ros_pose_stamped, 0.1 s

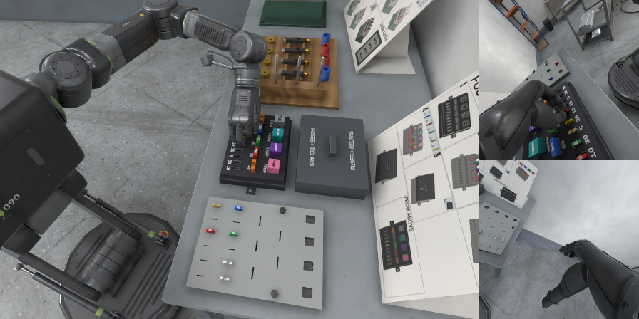R 396 -183 322, 0 0 -100, 100 0 0, 96, tips 15 -12 123, 21 106 124, 4 106 125, -13 107 122, -28 104 102. L 409 362 55, 3 -6 -100, -27 96 -7, 1, tips 15 -38 124, 23 -55 125, 7 -53 125, -10 -42 56, -22 -42 51. Base. Camera 663 -86 655, -30 51 -81, 90 43 -6
right_pose: {position: {x: 0.3956, y: -0.1833, z: 0.3220}, orientation: {x: -0.707, y: -0.707, z: 0.001, w: 0.001}}
right_gripper: {position: 0.0960}
right_thumb: {thumb_x: 0.0149, thumb_y: -0.0120, thumb_z: 0.1231}
right_index: {index_x: 0.0211, index_y: 0.1056, index_z: 0.1242}
right_middle: {middle_x: 0.0039, middle_y: 0.1063, middle_z: 0.1253}
right_ring: {ring_x: -0.0126, ring_y: 0.1067, ring_z: 0.1216}
right_little: {little_x: -0.0281, little_y: 0.1043, little_z: 0.1022}
left_pose: {position: {x: 0.4086, y: 0.3615, z: 0.0553}, orientation: {x: -0.137, y: 0.990, z: -0.032, w: 0.009}}
left_gripper: {position: 0.0008}
left_thumb: {thumb_x: 0.0152, thumb_y: -0.0381, thumb_z: 0.1240}
left_index: {index_x: 0.0233, index_y: -0.0546, index_z: 0.1250}
left_middle: {middle_x: 0.0067, middle_y: -0.0531, middle_z: 0.1255}
left_ring: {ring_x: -0.0104, ring_y: -0.0424, ring_z: 0.0558}
left_little: {little_x: -0.0220, little_y: -0.0417, little_z: 0.0507}
base: {forward: 0.0000, left: 0.0000, turn_left: 0.000}

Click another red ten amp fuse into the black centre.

right_pose: {position: {x: 0.3957, y: -0.1835, z: 0.3220}, orientation: {x: -0.707, y: -0.707, z: 0.000, w: 0.001}}
left_pose: {position: {x: 0.4089, y: 0.3612, z: 0.0507}, orientation: {x: -0.113, y: 0.993, z: -0.033, w: 0.010}}
left_gripper: {position: 0.0000}
left_thumb: {thumb_x: 0.0167, thumb_y: -0.0546, thumb_z: 0.1175}
left_index: {index_x: 0.0223, index_y: -0.0471, index_z: 0.1220}
left_middle: {middle_x: 0.0057, middle_y: -0.0441, middle_z: 0.1205}
left_ring: {ring_x: -0.0106, ring_y: -0.0426, ring_z: 0.0557}
left_little: {little_x: -0.0212, little_y: -0.0409, little_z: 0.0513}
base: {forward: 0.0001, left: 0.0000, turn_left: 0.000}
